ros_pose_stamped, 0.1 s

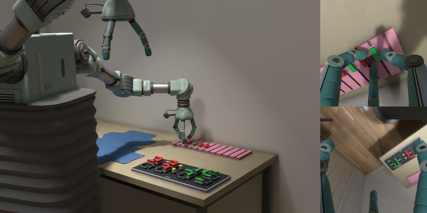R 382 -65 506, 0 0 -100, 0 100 0, 142, tips 0 -82 147, 71 41 147, -71 41 147. L 343 660 47, 0 0 -100, -94 35 -1, 31, tips 0 23 146, 20 -12 147, -20 -12 146. Base. Camera 898 -1109 590, -35 91 -21, 94 35 -3
right_pose: {position: {x: 0.3825, y: -0.0651, z: 0.5065}, orientation: {x: 0.000, y: -1.000, z: 0.001, w: 0.001}}
right_gripper: {position: 0.1421}
right_thumb: {thumb_x: 0.0000, thumb_y: -0.0818, thumb_z: 0.1467}
right_index: {index_x: 0.0707, index_y: 0.0408, index_z: 0.1467}
right_middle: {middle_x: -0.0707, middle_y: 0.0408, middle_z: 0.1467}
left_pose: {position: {x: 0.3433, y: 0.6596, z: 0.0471}, orientation: {x: -0.571, y: 0.821, z: -0.002, w: 0.001}}
left_gripper: {position: 0.0305}
left_thumb: {thumb_x: 0.0000, thumb_y: 0.0231, thumb_z: 0.1463}
left_index: {index_x: 0.0201, index_y: -0.0119, index_z: 0.1467}
left_middle: {middle_x: -0.0201, middle_y: -0.0119, middle_z: 0.1465}
base: {forward: 0.0000, left: 0.0000, turn_left: 0.000}

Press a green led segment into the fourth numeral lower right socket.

right_pose: {position: {x: 0.3825, y: -0.0653, z: 0.5065}, orientation: {x: 0.000, y: -1.000, z: 0.001, w: 0.001}}
left_pose: {position: {x: 0.3442, y: 0.6598, z: 0.0301}, orientation: {x: -0.570, y: 0.822, z: -0.002, w: 0.002}}
left_thumb: {thumb_x: 0.0000, thumb_y: 0.0229, thumb_z: 0.1462}
left_index: {index_x: 0.0195, index_y: -0.0119, index_z: 0.1466}
left_middle: {middle_x: -0.0199, middle_y: -0.0117, middle_z: 0.1462}
base: {forward: -0.0001, left: 0.0001, turn_left: 0.000}
